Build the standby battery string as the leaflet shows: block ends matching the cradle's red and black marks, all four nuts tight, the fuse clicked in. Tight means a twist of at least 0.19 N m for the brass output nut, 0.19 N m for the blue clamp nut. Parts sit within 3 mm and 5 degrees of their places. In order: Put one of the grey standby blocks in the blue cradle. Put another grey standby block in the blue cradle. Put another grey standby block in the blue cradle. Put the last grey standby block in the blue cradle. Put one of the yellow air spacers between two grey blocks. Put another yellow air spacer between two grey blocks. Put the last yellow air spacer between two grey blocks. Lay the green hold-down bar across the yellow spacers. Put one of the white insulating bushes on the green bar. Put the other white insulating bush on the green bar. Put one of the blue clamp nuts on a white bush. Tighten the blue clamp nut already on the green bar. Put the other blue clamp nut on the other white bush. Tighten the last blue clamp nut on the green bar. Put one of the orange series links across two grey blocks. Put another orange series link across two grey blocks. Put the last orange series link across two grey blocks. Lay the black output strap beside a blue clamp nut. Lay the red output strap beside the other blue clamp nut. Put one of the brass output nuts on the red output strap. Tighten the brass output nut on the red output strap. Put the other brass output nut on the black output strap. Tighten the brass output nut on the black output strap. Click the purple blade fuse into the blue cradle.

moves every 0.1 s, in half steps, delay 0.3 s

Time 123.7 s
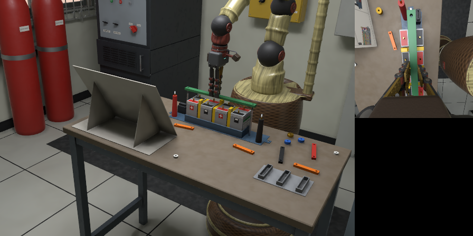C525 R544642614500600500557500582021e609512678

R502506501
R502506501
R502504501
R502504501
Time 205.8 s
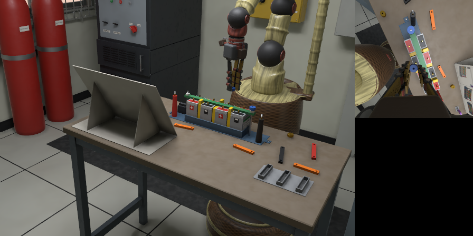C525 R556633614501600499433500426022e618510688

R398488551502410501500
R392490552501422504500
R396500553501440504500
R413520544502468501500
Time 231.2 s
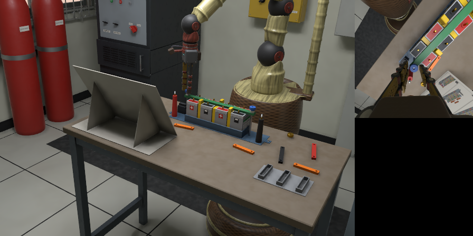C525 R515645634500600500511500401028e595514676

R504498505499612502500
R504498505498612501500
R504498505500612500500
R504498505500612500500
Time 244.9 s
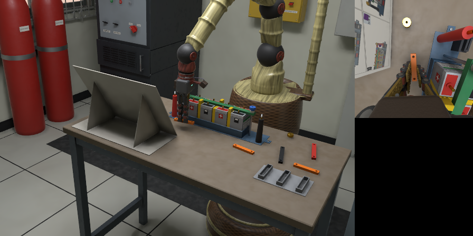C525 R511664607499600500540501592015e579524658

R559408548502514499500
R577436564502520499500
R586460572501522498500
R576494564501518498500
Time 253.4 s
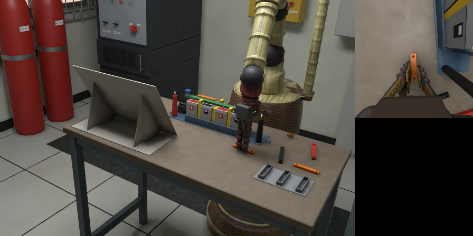C525 R568676560500600500566500575015e598531633

R502416514500498500500
R502398529
R500392546500498500500
R499400566502496501500
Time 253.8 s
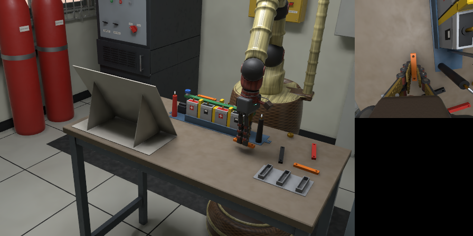C525 R568664561500600499566500576015e600525641

R498412585502494501500
R496428599502490499500
R494444609504488499500
R494464616504490499500
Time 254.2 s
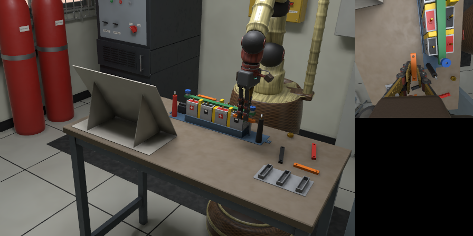C525 R568643575499600499563502577015e607515661

R495484613504492501500
R498514592
R498536563502498499500
R499544534502498499500
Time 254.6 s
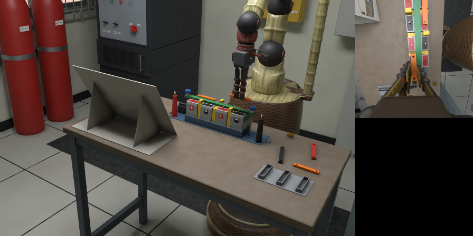C525 R566634598500600499557501582015e615511682

R501538512
R503526503
R503518503
R503512503
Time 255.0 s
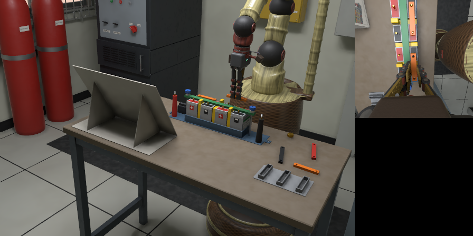C525 R565643607500600500556500583015e615512682

R503506503
hold
R502500501
hold
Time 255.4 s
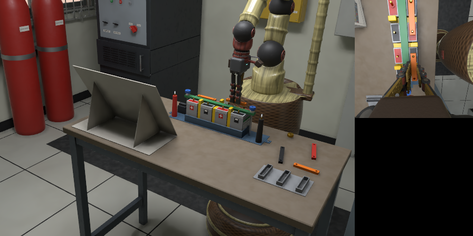C525 R565646607500600500556500583015e614512681

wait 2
R504500501
R506504498502502499500
R506508498
R504508501
R504506501
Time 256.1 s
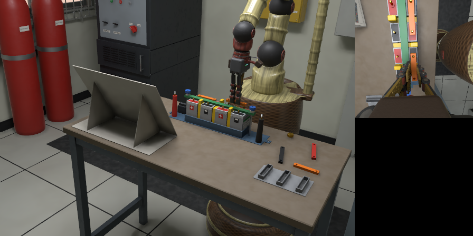C525 R566646607500600500557500582015e614512680

R504506501
R502506501
R502508501
R502508501
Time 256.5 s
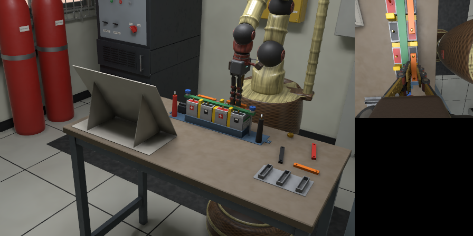C525 R566648607500600501557499582015e613512679

R505508503
hold
hold
hold
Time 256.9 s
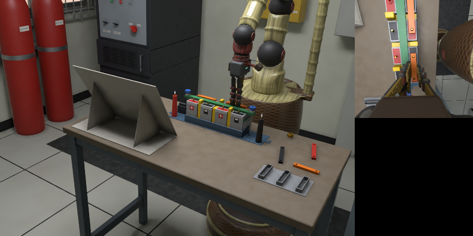C525 R566649607500600500557500582015e613513679

hold
R504506501
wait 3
R503506503
R502508506
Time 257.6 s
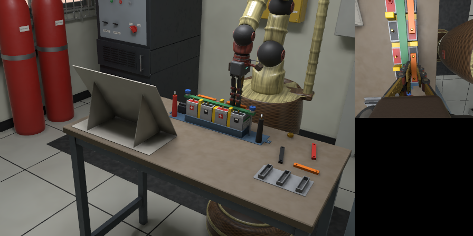C525 R566649607500600500557500582015e613513679

hold
R502506506
hold
hold
R504508505
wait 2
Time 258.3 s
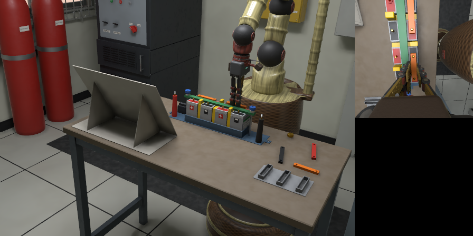C525 R566649607500600500557500582015e613513679

hold
R504506505504500499500
R505506503
hold
R506506507
hold
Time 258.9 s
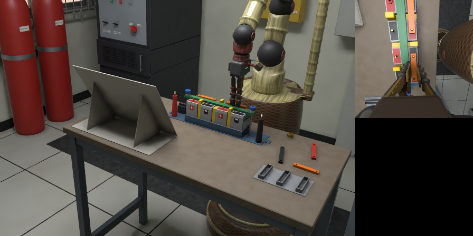C525 R566649607501600500557499582015e613513679

R503506510
hold
R500506506
R499506502
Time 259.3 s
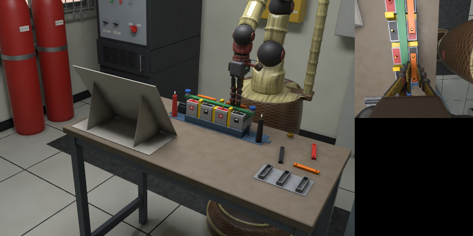C525 R566649607501600500557500582015e613513679

R500506500
R503506497502500501500
R506506498
R506506500
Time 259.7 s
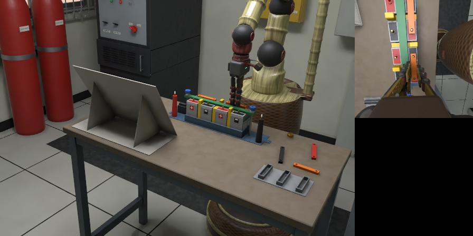C525 R566649607501600501556499583015e612513678

R505506505
R504506505
hold
hold
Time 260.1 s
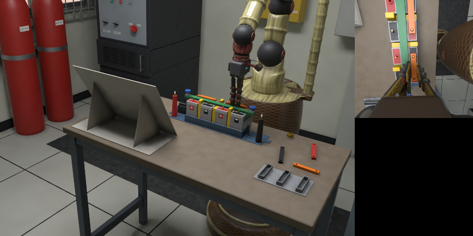C525 R566649607501600501557499582015e612513678

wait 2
R505504503
R507506502
R507506504
hold
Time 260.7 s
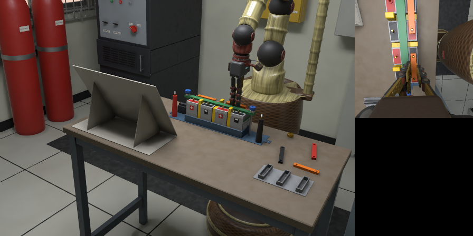C525 R566649607501600501557499582015e612513679

R506504507
R504506507
R502506506
R501506502
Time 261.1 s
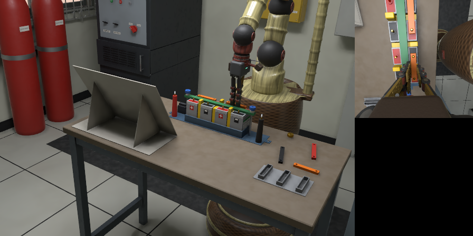C525 R566649607500600500557499582015e613513679

R500506500
R504506499
R506506498
R508506500
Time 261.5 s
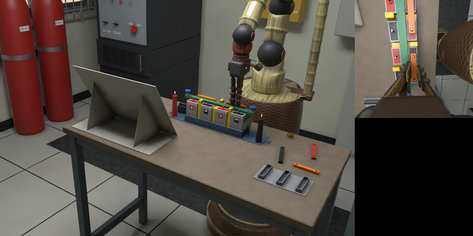C525 R566649607501600501556499583015e612513678

R509506504
R508504508
R505504511
R501506510
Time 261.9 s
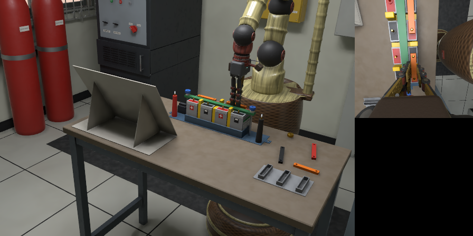C525 R566649607500600501557499582015e613513679

R496506507
R496506501
R499506496
R502506493
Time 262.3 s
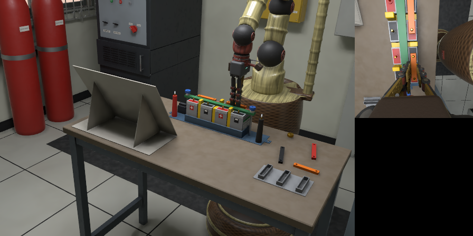C525 R566649607501600500556499583015e613513679

R509506495
R510506499
R505506505
R504504507
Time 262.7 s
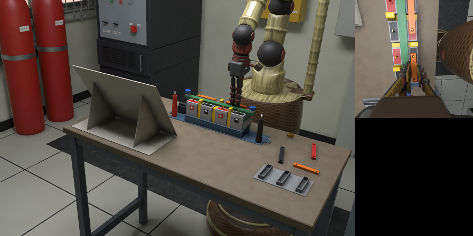C525 R566649607501600501556498583015e612513678

hold
R504506505
hold
hold
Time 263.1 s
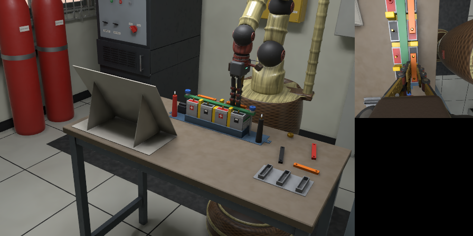C525 R566649607501600500557499582015e613513679

hold
R503496503
R504492505
hold
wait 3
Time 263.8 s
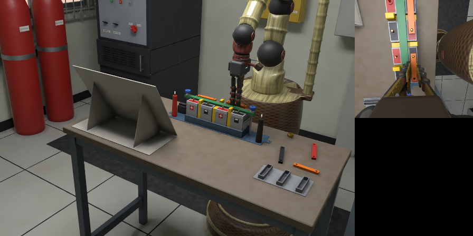C525 R566648607501600501556498583015e613512679

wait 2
R502504501
R502506501498502501500
R502508501
R502508501
hold
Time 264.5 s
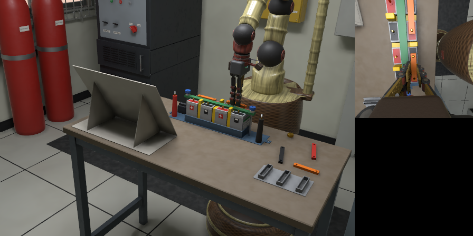C525 R566649607501600501556499583015e613513679

R502508501
hold
hold
hold
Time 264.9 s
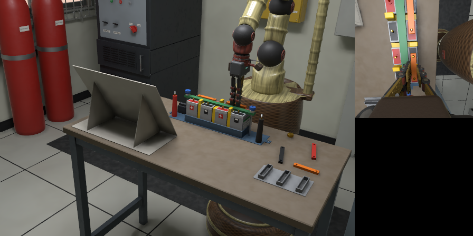C525 R566649607500600500557500582015e613513679

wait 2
R505506503
R505506505502498501500
R506506507
R504506507
R504508505
R504508505504500499500
hold
